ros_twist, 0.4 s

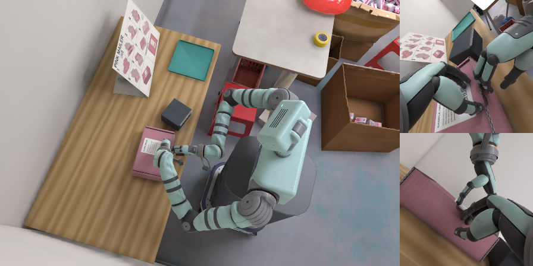R 444 43 854, 65 19 -74, 74 7 67, 17, tips 13 25 105, 18 54 105, 3 54 105. L 488 48 884, 1 -2 -100, -35 94 -2, 43, tips 13 -9 105, 18 -65 106, 3 -63 105. Base. Camera 303 481 2380, 4 -36 -93, -94 -32 8

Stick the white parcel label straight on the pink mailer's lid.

right_twist: {linear: {x: -0.012, y: -0.007, z: 0.056}, angular: {x: 0.00, y: 0.00, z: 0.00}}
right_gripper: {position: 0.019}
right_thumb: {thumb_x: 0.000, thumb_y: 0.000, thumb_z: 0.000}
right_index: {index_x: 0.000, index_y: 0.000, index_z: 0.000}
right_middle: {middle_x: 0.000, middle_y: 0.000, middle_z: 0.000}
left_twist: {linear: {x: 0.004, y: 0.006, z: 0.052}, angular: {x: 0.01, y: 0.03, z: 0.01}}
left_gripper: {position: 0.044}
left_thumb: {thumb_x: 0.000, thumb_y: -0.014, thumb_z: 0.000}
left_index: {index_x: 0.000, index_y: 0.003, index_z: -0.002}
left_middle: {middle_x: 0.000, middle_y: 0.000, middle_z: 0.000}
cmd_vel: {linear: {x: 0.000, y: 0.000}, angular: {z: 0.000}}
